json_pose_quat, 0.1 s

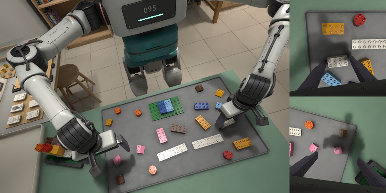R 559 -288 882, 0 -1 -100, 12 -99 0, 128. L 526 215 808, 0 0 -100, 16 -99 0, 79. Base. Camera 718 -96 1470, -54 -1 -84, 21 97 -15
{"right": {"position": [0.559, -0.288, 0.882], "rotation": [0.002, 0.998, 0.061, -0.002], "gripper": 0.128}, "left": {"position": [0.526, 0.215, 0.808], "rotation": [0.001, 0.997, 0.082, -0.001], "gripper": 0.079}, "base": [0.000, 0.000, 0.000]}

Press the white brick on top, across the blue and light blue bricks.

{"left": {"position": [0.526, 0.215, 0.803], "rotation": [0.002, 0.997, 0.081, 0.000]}}
